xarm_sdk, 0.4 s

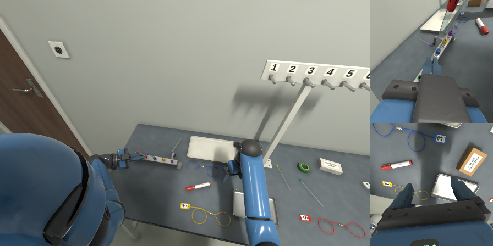R 537 15 143, 3 7 -100, 67 -74 -3, 94. L 454 489 87, 75 -55 -37, -66 -64 -39, 5. Base. Head 28 44. Camera 101 36 855, 63 33 -70, 47 -88 0
right.set_servo_cartesian([537.4, 15.1, 142.9, -178.0, -3.8, 41.7])
right.set_gripper_position(850)
left.set_servo_cartesian([454.1, 488.6, 86.7, -133.5, -57.3, -87.5])
left.set_gripper_position(46)
base.move(0.0, 0.0, 0.0)
head.move(27.9, 44.5)

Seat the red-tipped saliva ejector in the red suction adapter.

right.set_servo_cartesian([538.4, 16.2, 142.2, -178.1, -3.7, 41.7])
left.set_servo_cartesian([458.1, 493.2, 75.1, -134.9, -56.8, -85.9])
left.set_gripper_position(0)
base.move(0.1, -0.1, 0.0)
